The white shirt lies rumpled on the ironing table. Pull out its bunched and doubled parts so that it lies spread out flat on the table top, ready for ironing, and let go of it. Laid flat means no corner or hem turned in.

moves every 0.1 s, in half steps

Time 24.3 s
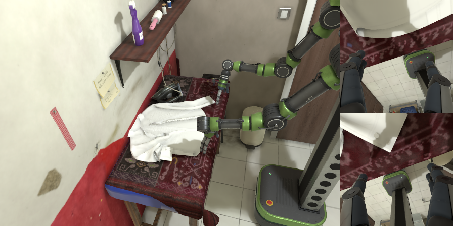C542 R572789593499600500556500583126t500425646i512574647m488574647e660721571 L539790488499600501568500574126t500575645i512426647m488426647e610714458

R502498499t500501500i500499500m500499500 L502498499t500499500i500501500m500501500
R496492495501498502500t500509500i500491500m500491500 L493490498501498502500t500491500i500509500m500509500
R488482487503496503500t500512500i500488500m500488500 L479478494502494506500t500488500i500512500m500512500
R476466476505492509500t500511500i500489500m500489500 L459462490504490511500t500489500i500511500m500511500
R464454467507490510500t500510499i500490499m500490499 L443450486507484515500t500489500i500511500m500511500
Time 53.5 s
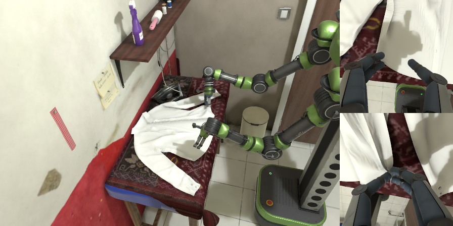C542 R545793582493600502495497600000t500481643i512496644m488496644e630751574 L520784487459591504529508595050t500534646i512467646m488467647e615768456

hold
hold
hold
hold
R505480482501506502500
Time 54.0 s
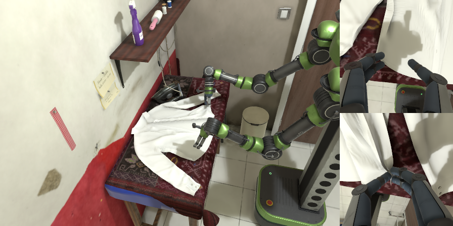C542 R544792582492600502496497600000t500481643i512496644m488496644e630751574 L520784487459591504529509595050t500534646i512467646m488467647e615768456

R505462463504510505500
R504440438505514509500
R503424424507516510500
R504418415507516508500
R505420410509516508500
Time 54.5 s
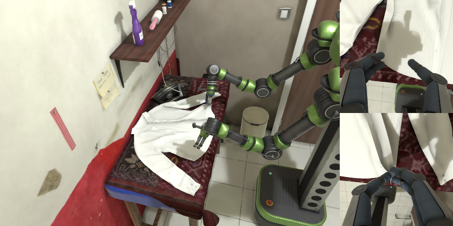C542 R545779568487599508507493600000t500481643i512496644m488496644e632755567 L520784487459591504529508595050t500534646i512467646m488467647e615768456

R502436401508514506500
R500458393510514505500
R497488385510514505500
R497514385508514506500
R498540394506512506500
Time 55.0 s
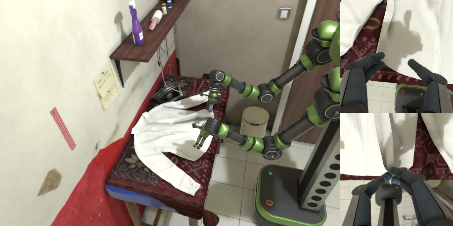C542 R544774545484597517518486597000t500481643i512496644m488496644e632757555 L520784487460591504529508595050t500534646i512467646m488467647e615768456

R500556406506508506500
R502574422
R505582436501502502500
R506584452
R506578467
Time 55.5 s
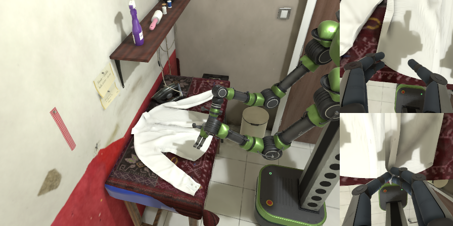C542 R544790529483597519521484597000t500481643i512496644m488496644e638761547 L520784487460591504529508595050t500534646i512467646m488467647e615768456

R506570479
R505560488
R505538494
R503518497
hold
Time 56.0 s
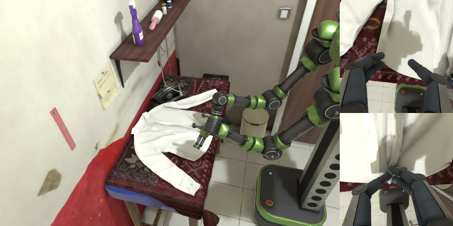C542 R544800527483597519521485597000t500481643i512496644m488496644e641763546 L520784487459591504529508595050t500534646i512467646m488467647e615768456

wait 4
Rt500502500i500501500m500502500
Rt500497501i500513502m500514502
Rt500491502i500525503m500525503
Rt500489502i500528502m500528502
Rt500492501i500522501m500521501
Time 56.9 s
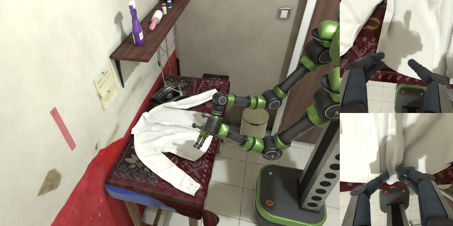C542 R544800527483597519521485597024t500475645i512516647m488516647e641763546 L520784487460591504529508595050t500534646i512467646m488467647e615768456

hold
hold
hold
R503486501
R503462501
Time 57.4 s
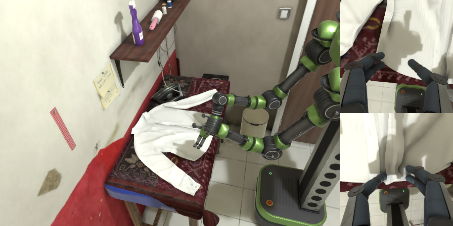C542 R544800527483597519521485597040t500471645i512528647m488528647e641763546 L520784487459591504529508595050t500534646i512467646m488467647e615768456

R500440515501500504500
R499432536501500508500
R496444566500498515500
R494470592500498519500
R491494612500498521500
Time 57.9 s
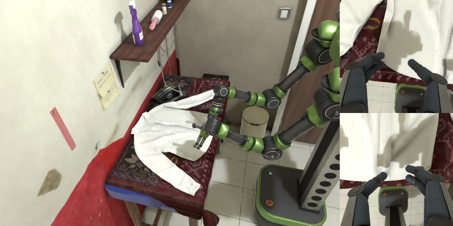C542 R543788536476595519521486597040t500471645i512528647m488528647e641764549 L520784486460591504529508595050t500534646i512467646m488467647e615768456

R489504619501498523500
R491506612501498523500
R493506597500498521500
R496504568500498515500
R497502539501498508500
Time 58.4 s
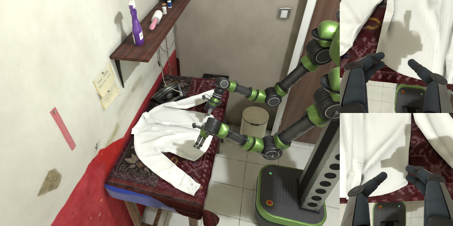C542 R541790558461590518522490597040t500471645i512528647m488528647e647768558 L520784487459591504529508595050t500534646i512467646m488467647e615768456

hold
hold
hold
R507504496 L512502525498500501500
R512508492 L521506552497500503500
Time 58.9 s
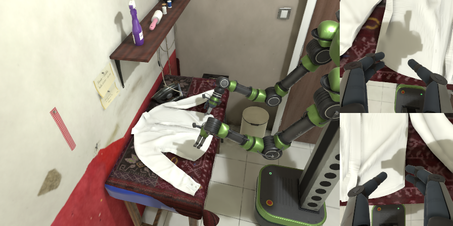C542 R540790560460590518521490597040t500471645i512528647m488528647e647768559 L521785489459591504529509595050t500534646i512467646m488467647e615768456

R517516488 L533512584
R517520488499500498500 L541514602495500504500
R514524491 L544518614494500502500
R509526495 L546518618494500502500
R506528498 L544520614494500502500
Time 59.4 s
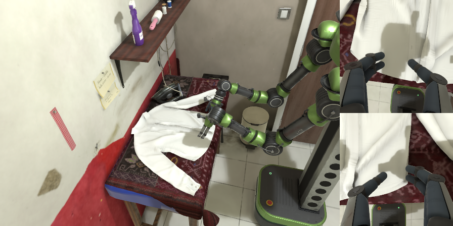C542 R543795558461590518521490597040t500471645i512528647m488528647e650770558 L529788511458591500529513595050t500534646i512467646m488467647e621770464

R504528499 L542522606494500502500
R502526499 L534532580
R502526499 L523542552
R502524499 L512552524
R502522499 L505552509
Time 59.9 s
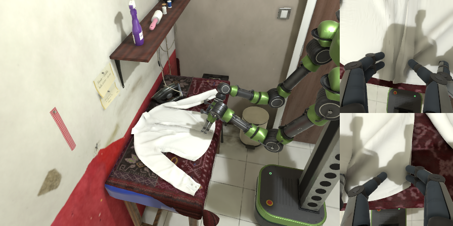C542 R543801558461590518521490597040t500471645i512528647m488528647e652771558 L534797525457590498529516594050t500534646i512467646m488467647e625771470

R502514499 L503538501
L502518499
hold
R502508499
hold
Rt500498501 Lt500502500
L502500499
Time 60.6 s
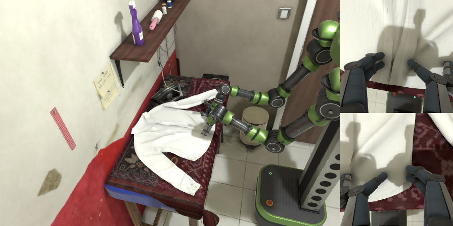C542 R543802558460590517521490597039t500472645i512528647m488528647e652771558 L534801525457590499529515595049t500533646i512467646m488467647e626772469

L499500490
L495498477
Rt500497501 L491498465
L491498459
L491500457
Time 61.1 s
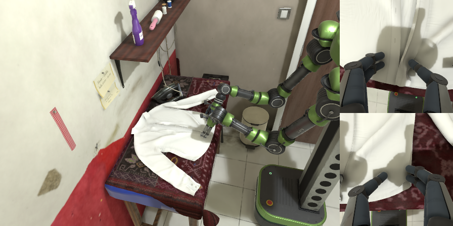C542 R543802558460590517521490597039t500472645i512528647m488528647e652771558 L533800519457590499529515594051t500535646i512467646m488467647e626772467

L491500457
R503508501t500496501 L491498459
L491496459499500498500
L490486461
L491474465t500499500
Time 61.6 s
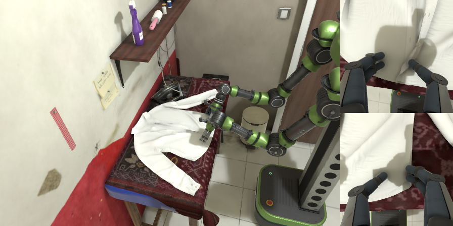C542 R543802558460590517521490597039t500472645i512528647m488528647e652771558 L531799510458591499529515594051t500535646i512467646m488467647e626773464

Rt500496501 L494448475
L498428482
L501428464503500497500
Rm500501500 L503446436507500496500
Rt500496501 L504468419508498493500
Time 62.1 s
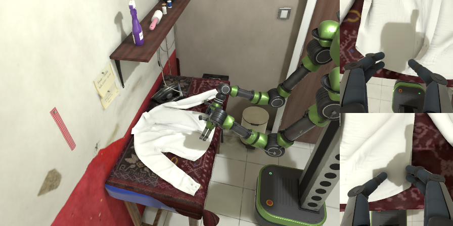C542 R543802558460590517521490597039t500471645i512528647m488528647e652771558 L530787501459591501529512595051t500535646i512467646m488467647e622771462

L503482422508498493500
L502492447507500496500
hold
hold
hold
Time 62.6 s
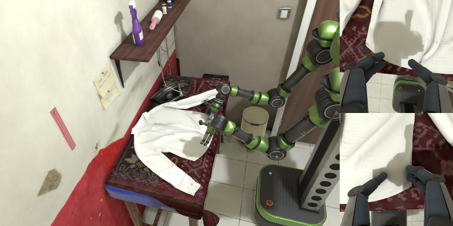C542 R543802558460590518521490597040t500471645i512528647m488528647e652771558 L531786493461592504530508595051t500535646i512467646m488467647e622772457

Rt500495502
hold
hold
Rm500499500 L499502498
Rt500495501
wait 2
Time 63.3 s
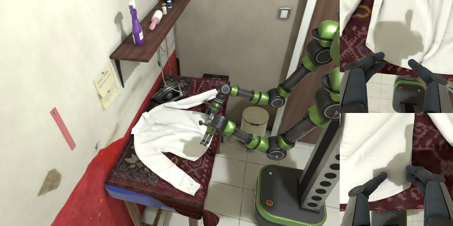C542 R543801558460590517521490597039t500471646i512528647m488528647e652771558 L530786493461592504529508595051t500535646i512467646m488467647e622772457

R502490499 L489500518499500503500
R502468499 L475502539
R492440501 L460504565498500507500
R480424502501500502500t500501499 L450504581497500509500
R451440505502500506500t500504499 L445506591497502509500
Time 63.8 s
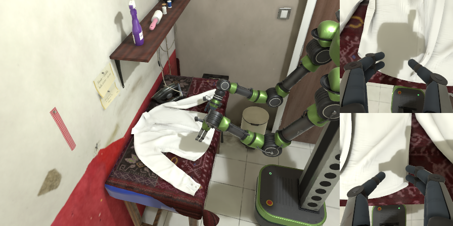C542 R541792558460590518521490597043t500468646i512528647m488528647e649769558 L523787504458591503529511595051t500535646i512467646m488467647e618769461

R423468510502500508500 L442506596497502511500
R403490512505500509500 L440506596497502511500
R397502514505500509500 L440508595497502511500
R411514511505498509500 L447514584499502509500
R430524510502498508500 L457524570499500509500
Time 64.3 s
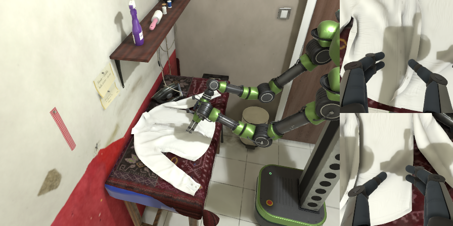C542 R520792560455587521521488597040t500470646i512528647m488528647e635759559 L510790524452588501529515594051t500535646i512467646m488467647e609761472

R458538505 L475538546
R478546503 L487546525
R494550500 L498552507
R500546500501500502500 L500548500
R502532499 L502534499
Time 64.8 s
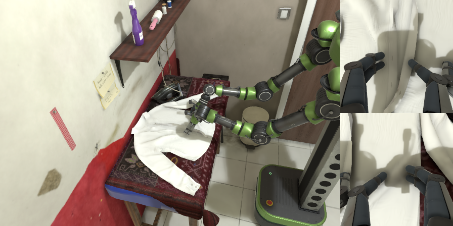C542 R516801561454586521521488597040t500471646i512528647m488528647e632756559 L507800528450587500529516594051t500534646i512467646m488467647e607759475

L502518499
hold
Rt500499500
hold
L501500497
L498500488
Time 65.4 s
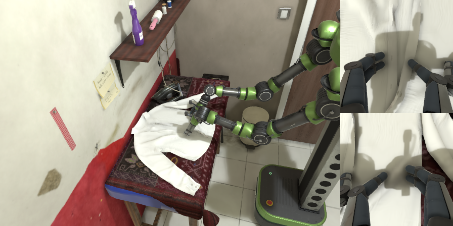C542 R516802561453586520521489597039t500472645i512528647m488528646e632756559 L507801528450587501529515594050t500534646i512467646m488467647e608759474

L497500476
Rt500498501m500501500 L493500464
L492500461
L490498461
L490494461t500499500
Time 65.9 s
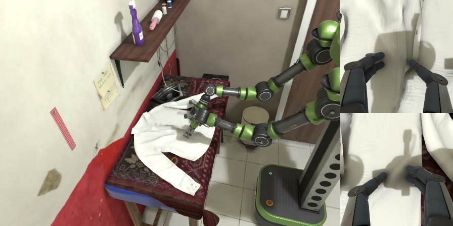C542 R516802561453586520521489597039t500471645i512528647m488528647e632756559 L505801521450587501529515595052t500535646i512467646m488467647e607760471

L492484463
L494470466t500498499
L495444477
L499426484499500498500t500499500
Rt500497501 L506430465503500497500
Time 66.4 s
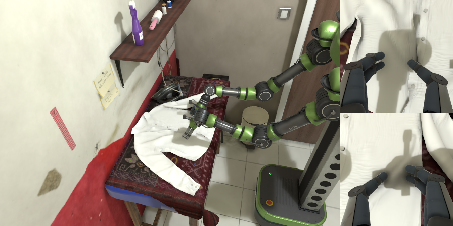C542 R516802561453586520521489597039t500472645i512528647m488528647e632756559 L504793515450587501529516594050t500534645i512467646m488467647e606760469

L510448438506500494500t500500501
L513472422508500493500
Rt500497501 L511484427506500494500
L508494453505500496500
hold
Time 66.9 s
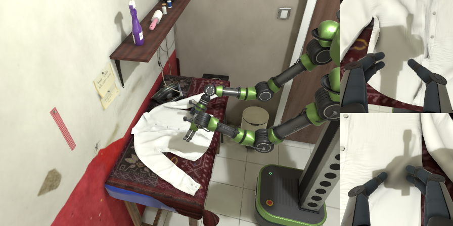C542 R516801561453586520521489597039t500472645i512528647m488528647e632756559 L506786502454589505529510595050t500534646i512467646m488467647e606762463

hold
Rt500496501
hold
R504504501 Lt500497500i500503500m500503500
R504484499 L511502501t500493498i500504499m500505499
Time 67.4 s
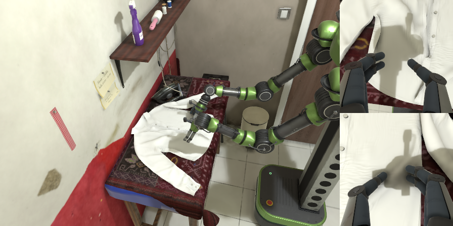C542 R516801561453586520521489597040t500471646i512528647m488528647e632756559 L506786501454589505529509595048t500532646i512468646m488468647e606762462

R506460498 L521506502499500498500t500498500i500503500m500503500
R511434488 L537512503499500496500t500493498i500505499m500505499
R521422474500500500500t500501500 L547514504t500502501i500500501m500500501
R542442447499500498500t500503499 L550522505497500497500m500499500
R559468423499502496500 L543526503
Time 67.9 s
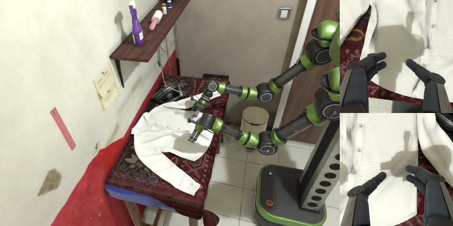C542 R520790555454586520521489597041t500470646i512528647m488528647e633758558 L514790502456590504530510595043t500530646i512470647m488471647e612766462

R570492404498502494500 L532530502m500499500
R572502402498502494500 L521530502499498498500
R565512412498500494500 L513532500
R554524431498500494500 L509532501
R534538456 L504534501
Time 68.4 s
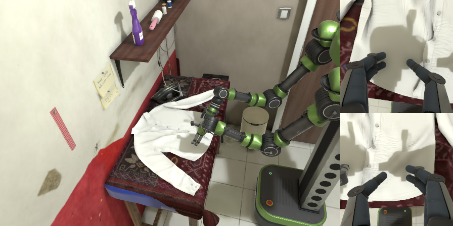C542 R534792537458588520521489597040t500471645i512528647m488528647e643765550 L517797502457590504529510595044t500531646i512470647m488470647e616768461

R520548477 L503532501
R508554491 L501530502
R503552497 L502528499
R502536499 L502518499
hold
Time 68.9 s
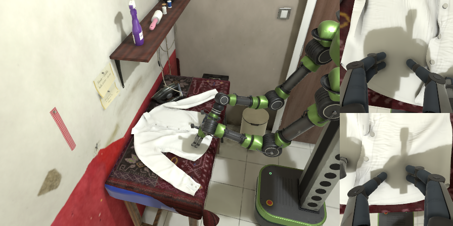C542 R535801535458589519521489597040t500471645i512528647m488528647e647767549 L517802502457590504529510595044t500531646i512470647m488470647e618769461

L504508499
Lt500501500
hold
R503504503
R511504507499500498500t500499501
R517504514
R523504520
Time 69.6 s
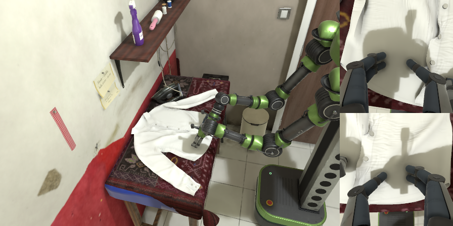C542 R536801535458589518521490597040t500471646i512528647m488529647e647768550 L517802502456590504529509595044t500531645i512470647m488470647e618769461

R525500519501500496500
R519478515
R511452509501500497500 Lt500502501
R504428505
R501424502
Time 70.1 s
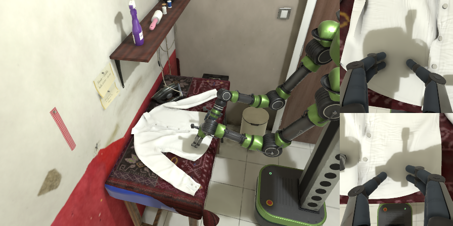C542 R539795538459589519521490597041t500470646i512528647m488529647e648768550 L517802502457590504529509595044t500530645i512470647m488470647e618769461

R500444500
hold
hold
hold
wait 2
R503498501
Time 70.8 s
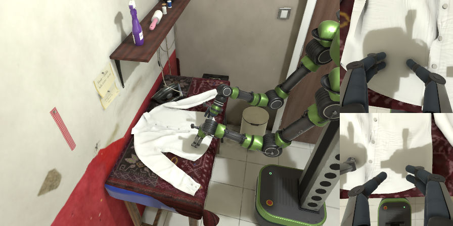C542 R539788538459589519521489597041t500470646i512528647m488529647e646767550 L517802502456590504529509595044t500531645i512470647m488470647e618769461

R509496508 L504496499t500503501
R521492519 L502474499
R536488535 L504446499
R554482550501502502500 L506418494t500501500
R567478561 L517412476t500498499
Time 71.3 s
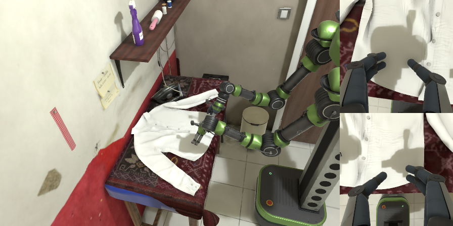C542 R545786544459589519522489597041t500470646i512528647m488529647e650769552 L518793502457590504529510595046t500533646i512470647m488470647e616768461

R574476567499504503500 L534424449501502502500
R574474569499504503500 L547442424501504502500
R574476569 L556460407501504504500
R574476569501504502500 L560468399
R574476569 L562472397501502502500
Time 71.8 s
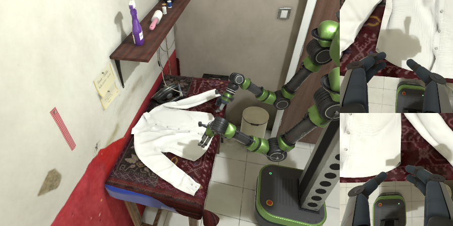C542 R561781559457588519524491597041t500470646i512528647m488529647e661775557 L528782484455589506531510595044t500531645i512470647m488470647e622772455

R574476569 L562472397501502504500
R572476569501502502500 L562474399502500506500
R565478561 L558476406502498508500
R556482550501504502500 L551480421503496510500
R538486534 L535486445503496510500
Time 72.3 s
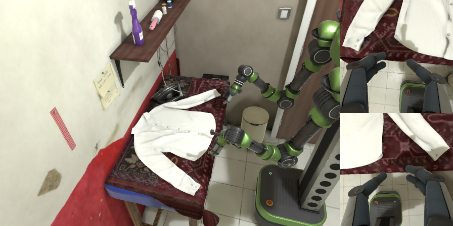C542 R575776572456588520526491596041t500470646i512528647m488529647e670778560 L540776464450586507529509595044t500531645i512470647m488470647e632776447

R521494519 L520492471
hold
hold
hold
hold
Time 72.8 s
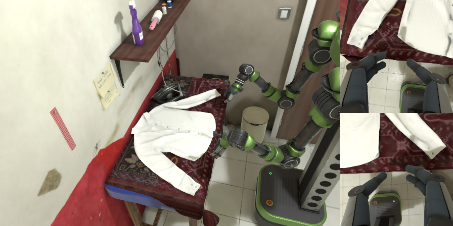C542 R576776574457588520527491596041t500470646i512528647m488529647e671778561 L541776462448585507529509595044t500531645i512470647m488470647e635777446

hold
hold
R502498499 L502498499
L502498499
hold
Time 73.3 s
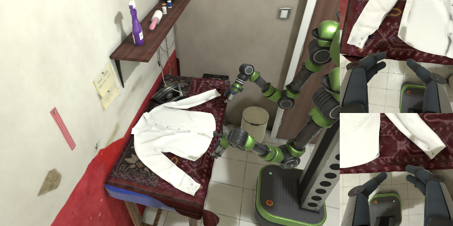C542 R576776574457588521527491596041t500470646i512528647m488529647e671778561 L541776462448585507529509595044t500531645i512470647m488470647e635777446

hold
hold
hold
hold
hold
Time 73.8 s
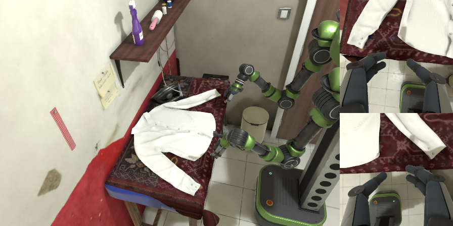C542 R576776574457588521527491596041t500470646i512528647m488529647e671778561 L541776462448585507529509595044t500531645i512470647m488470647e635777446

done
